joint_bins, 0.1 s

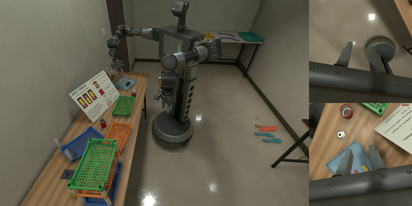R joints 92 61 -104 106 -63 11 48, 476 -346 197, 1 35 -94, 100 -3 0, 36. L joints 120 39 -129 82 -75 25 121, 577 412 336, 0 1 -100, -13 -99 -1, 36. Torso joints 813. Base. Camera 1055 876 943, -49 -58 -65, -77 64 1

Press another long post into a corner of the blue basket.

127 133 129 126 129 126 136 84 128 128 128 128 128 128 128 84 128 128 128 128
